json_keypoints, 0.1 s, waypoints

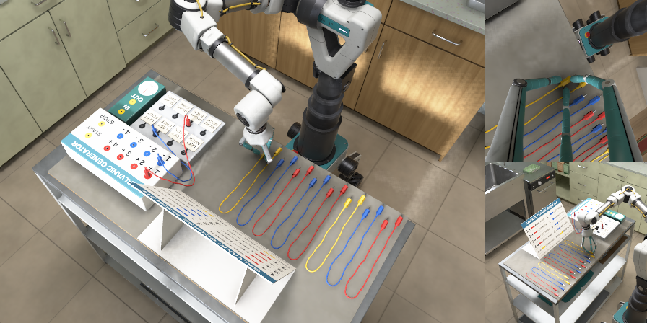R 452 41 31, -26 -3 -97, -56 82 13, 22, tips 0 -18 199, 15 8 200, -15 9 199. Base. Camera 1078 501 1157, -41 -36 -84, -67 74 1
{"arm": {"points": [483.6, 43.7, 146.6, 464.2, 23.4, 28.1, 440.6, 57.8, 33.5], "thumb": [0.0, -17.9, 199.1], "index": [15.2, 8.5, 199.7], "middle": [-14.8, 8.5, 199.4]}, "base": [0.0, 0.0, 0.000]}

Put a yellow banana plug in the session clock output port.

{"arm": {"points": [476.4, 42.7, 138.7, 457.1, 22.3, 20.1, 433.4, 56.9, 25.5], "thumb": [0.0, -18.5, 199.8], "index": [15.3, 8.2, 199.7], "middle": [-14.6, 8.6, 199.5]}, "base": [0.0, -0.4, 0.000]}
